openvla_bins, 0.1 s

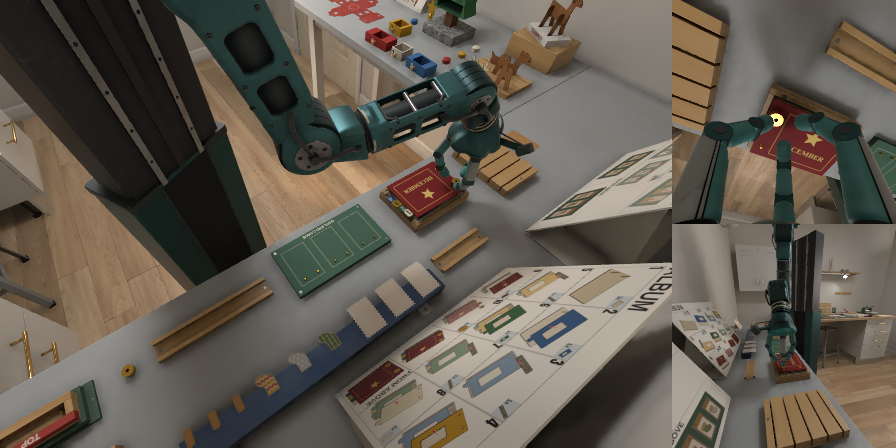R 264 -106 716, -1 56 83, -87 40 -28, 29, tips 0 -23 152, 20 12 152, -20 11 152. Base. Camera 607, -1 -57 -82

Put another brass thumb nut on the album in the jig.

114 138 119 134 126 137 50 128 128 128 128 128 128 128 128 128 128 128 128
